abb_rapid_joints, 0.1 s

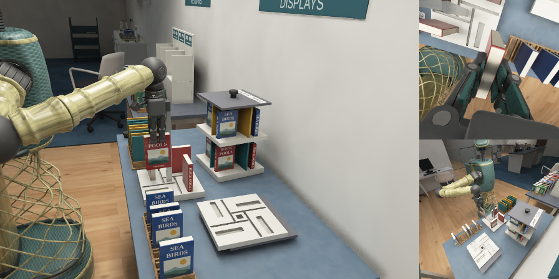R joints 140 91 53 120 -84 -98 36, 535 -542 291, 4 5 -100, -9 -99 -5, 20. Torso joints 603. Base. Camera 275 -1562 725, 38 84 -39, 92 -40 4
MoveAbsJ [139.6,91.0,52.7,120.3,-83.7,-97.9,35.6], vmax, fine, tool0;
g_MoveTo 19.6;
Set_torso [602.9];
Set_base [0.0,0.0,0.0];

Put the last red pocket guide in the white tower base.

MoveAbsJ [136.8,89.3,49.5,122.7,-84.9,-90.6,38.8], vmax, fine, tool0;
g_MoveTo 0.0;
